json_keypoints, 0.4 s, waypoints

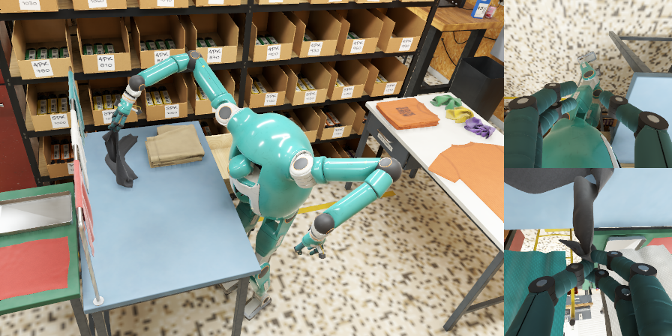R 449 -553 1092, 55 -8 -83, 27 96 9, 0, tips 0 -1 144, 12 11 145, -12 -2 146. L 162 415 961, -11 -23 -97, 91 -41 0, 27, tips 0 23 146, 12 -21 147, -12 -21 147. Base. Camera 1125 980 2279, -55 -52 -65, -74 66 10
{"right": {"points": [382.9, -542.9, 1191.2, 446.6, -562.3, 1090.8, 452.0, -543.2, 1092.6], "thumb": [0.0, -1.2, 143.7], "index": [11.5, 10.9, 145.4], "middle": [-11.5, -2.0, 145.7]}, "left": {"points": [175.2, 442.9, 1077.2, 183.9, 405.2, 961.2, 140.9, 424.3, 961.3], "thumb": [0.0, 22.6, 145.7], "index": [11.5, -21.5, 146.5], "middle": [-11.5, -21.4, 146.7]}, "base": [0.0, 0.0, 0.000]}

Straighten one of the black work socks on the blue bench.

{"right": {"points": [380.1, -565.2, 1173.3, 443.2, -584.0, 1072.5, 448.7, -564.8, 1074.3], "thumb": [0.0, 19.7, 129.8], "index": [11.5, -7.9, 136.9], "middle": [-11.5, -19.5, 134.9]}, "left": {"points": [175.3, 442.7, 1077.3, 184.1, 405.1, 961.2, 141.2, 424.3, 961.3], "index": [11.5, -21.4, 146.4], "middle": [-11.5, -21.1, 146.6]}}
